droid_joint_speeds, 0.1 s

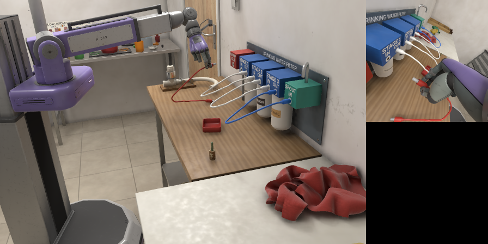R joints -28 95 126 -37 -93 110, 665 188 1013, 22 7 -97, 17 -98 -3, 9, tips 16 36 121, 24 61 122, 7 59 123, -8 28 65, -17 31 56. Torso joints 660. Base. Camera 682 -1296 1415, -9 91 -41, 100 7 -6

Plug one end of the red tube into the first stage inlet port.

[0.13, -0.13, 0.177, 0.03, -0.32, -0.41, 1.00, 0.000, 0.000, 0.000, 0.000, 0.000, 0.000, 0.000, 0.000, 0.000, 0.000, 0.000, 0.000, 0.000, 0.000, 0.000, 0.000, 0.000, 0.000, 0.00]
